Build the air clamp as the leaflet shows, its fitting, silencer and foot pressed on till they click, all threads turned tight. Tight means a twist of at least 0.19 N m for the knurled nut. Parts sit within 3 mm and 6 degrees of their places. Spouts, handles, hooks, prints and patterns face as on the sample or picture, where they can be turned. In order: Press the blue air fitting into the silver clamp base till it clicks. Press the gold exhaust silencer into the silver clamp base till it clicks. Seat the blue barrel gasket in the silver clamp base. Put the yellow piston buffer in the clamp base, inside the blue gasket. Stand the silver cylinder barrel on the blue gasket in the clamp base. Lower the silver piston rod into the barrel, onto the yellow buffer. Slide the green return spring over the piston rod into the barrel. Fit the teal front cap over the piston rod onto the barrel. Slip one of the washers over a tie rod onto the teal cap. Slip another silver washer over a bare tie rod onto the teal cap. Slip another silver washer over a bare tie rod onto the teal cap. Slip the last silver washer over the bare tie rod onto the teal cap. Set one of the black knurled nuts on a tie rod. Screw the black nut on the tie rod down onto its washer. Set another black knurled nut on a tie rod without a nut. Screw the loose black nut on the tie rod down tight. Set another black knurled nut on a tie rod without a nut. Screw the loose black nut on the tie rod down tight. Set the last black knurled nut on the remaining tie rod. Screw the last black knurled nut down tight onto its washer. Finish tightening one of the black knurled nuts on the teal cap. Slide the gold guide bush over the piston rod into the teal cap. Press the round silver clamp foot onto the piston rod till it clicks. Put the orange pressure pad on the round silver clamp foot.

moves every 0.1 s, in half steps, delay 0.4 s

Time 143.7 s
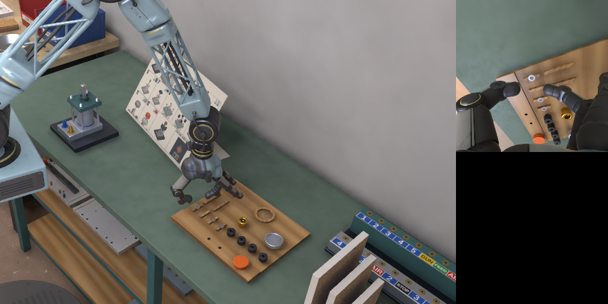C538 R504781554500600500592500539041t500467658i530625657m500531660r470622659e447615549

hold
R502512498t500502500m500498500r500502498
R502520498t500506500m500495500
R502524498t500509500m500491500
R502522498t500504500m500499500r500503497
R502522498t500504499i500497503m500492497r500502498
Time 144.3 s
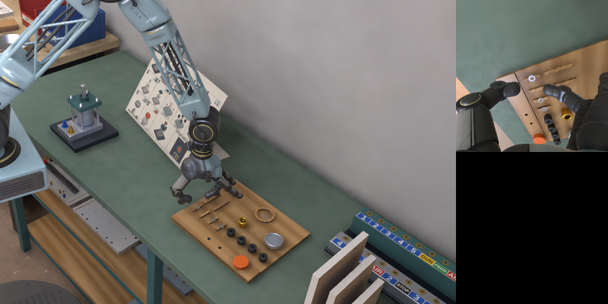C538 R504781554500600500592500539041t500467658i530625657m500531660r470622659e447615550

R502524500500498502500t500498500i500501500m500498500r500504497
R502526500t500501500m500496500
R502522498t500503500i500501499m500498501
R502514498t500504500
Rt500504500
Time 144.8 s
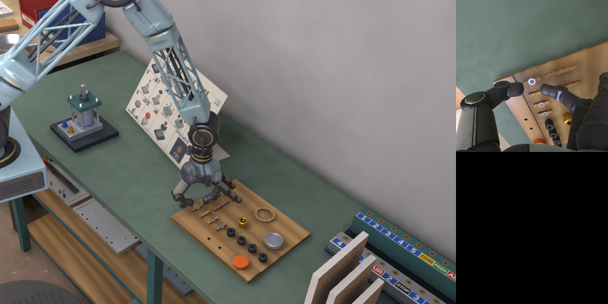C538 R504786554500600500592500539028t500473658i530624657m500525660r470621660e450618550

Rt500507497i500499500m500488495r500497503
R500504498t500513493i500497503m500478488r500493506
Rt500514492i500493505m500476486r500493506
R502504498t500497502i500506495m500505505r500502498
Rt500497505m500508509
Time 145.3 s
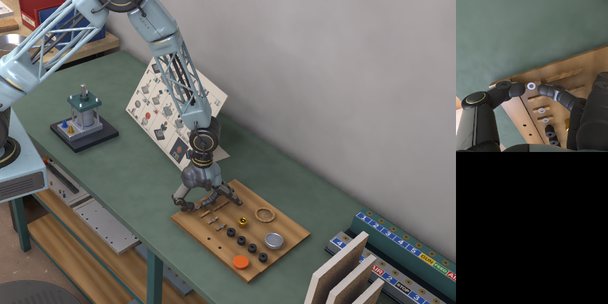C538 R504789554499600500592501540021t500476658i530622659m500520660r470625657e453620550

R504504499t500500504m500504507
Rt500504502m500498503
Rt500505501m500496501r500501499
Rt500505501
Rt500504501
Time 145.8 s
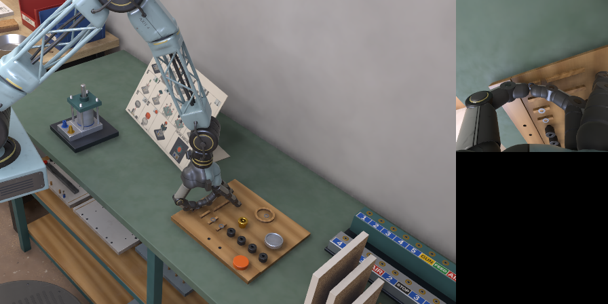C538 R504790554500600500592501540004t500482656i530622659m500510657r470622659e453620550

R500506498t500499501m500505501
R500504498t500494500m500509500
R502502498t500490500m500512500
R502500498t500490500
R502500498t500494500m500504500
